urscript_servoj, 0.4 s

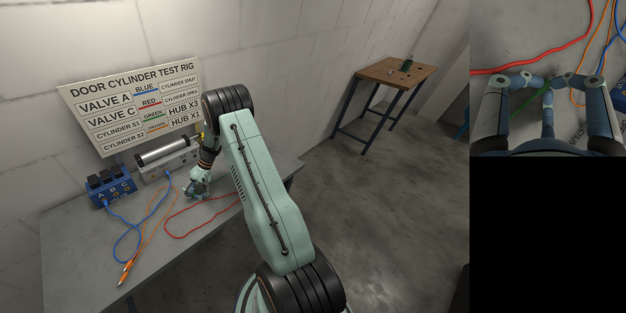R joints 32 49 94 -138 -57 95, 464 -144 10, 8 57 -82, 92 28 28, 13, tips 0 -15 132, 11 7 131, -13 8 132. Torso joints 305. Base. Camera 20 143 703, 44 -59 -68, -80 -59 0
servoj([0.5530, 0.8478, 1.6403, -2.4033, -1.0017, 1.6600])
rq_move(232)
set_thumb([0.000, -0.015, 0.132])
set_index([0.011, 0.007, 0.131])
set_middle([-0.013, 0.008, 0.132])
set_torso([0.305])
set_base([0.000, 0.000, 0.0000])

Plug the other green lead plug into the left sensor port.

servoj([0.5553, 0.7986, 1.6522, -2.4199, -1.0304, 1.6880])
rq_move(255)
set_thumb([0.000, -0.012, 0.131])
set_index([0.009, 0.005, 0.130])
set_middle([-0.009, 0.005, 0.130])
